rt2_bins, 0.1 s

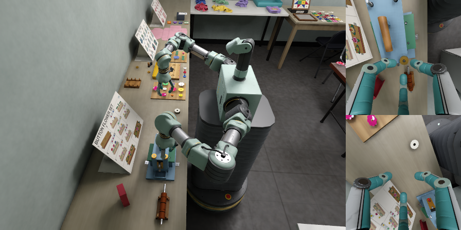R 443 -125 235, 1 -2 -100, -50 87 -2, 57, tips 0 -37 147, 31 18 147, -32 19 147. L 390 330 208, 4 -9 -100, -93 -37 -1, 36, tips 0 26 147, 22 -13 146, -23 -13 147. Base. Camera 311 928 1056, 5 -71 -70, -100 -7 0

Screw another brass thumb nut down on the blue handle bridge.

0 128 128 128 128 128 128 151 128 128 128 128 128 128 128 128 128 128 128 132 128 128 128 191 128 128 128 128 128 128 128 128 128 128 128 128
